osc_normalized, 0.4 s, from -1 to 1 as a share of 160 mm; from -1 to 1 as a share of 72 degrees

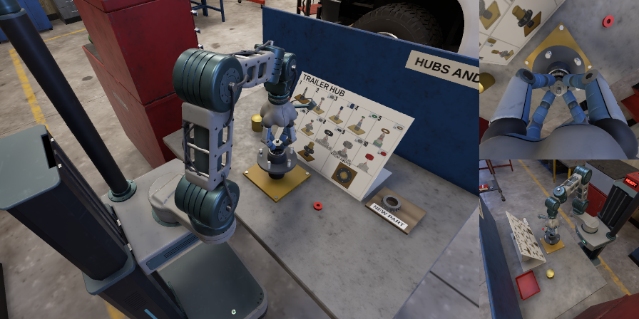R 427 -38 170, 0 0 -100, -99 -12 0, 27, tips 0 -23 156, 22 0 157, 0 23 157, -24 0 157. Base. Camera -17 -520 742, 37 61 -70, 81 -58 -8

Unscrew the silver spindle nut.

[-0.003, 0.001, 0.000, -0.001, 0.004, -0.023, 0.49, 0.000, -0.152, 0.051, 0.211, 0.000, 0.092, 0.000, 0.215, 0.096, -0.203, 0.000, 0.091, 0.000, 0.000, 0.000]
